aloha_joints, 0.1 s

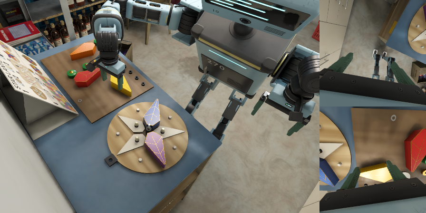R joints 132 63 -91 106 -84 96 -140, 494 -348 92, 0 0 -100, 6 -100 0, 76. L joints 157 57 -89 122 -58 104 -111, 377 251 238, 0 0 -100, 0 -100 0, 110. Torso joints 325. Base. Camera 934 151 784, -53 -30 -79, -59 80 9
[2.737, 1.001, -1.560, 2.127, -1.012, 1.822, -1.940, 1.00, 2.298, 1.105, -1.587, 1.854, -1.461, 1.672, -2.444, 0.69, 0.325, 0.000, 0.000, 0.000]

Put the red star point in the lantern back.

[2.738, 1.000, -1.559, 2.126, -1.011, 1.824, -1.940, 1.00, 2.314, 1.181, -1.607, 1.780, -1.474, 1.680, -2.507, 0.69, 0.325, 0.000, 0.000, 0.000]
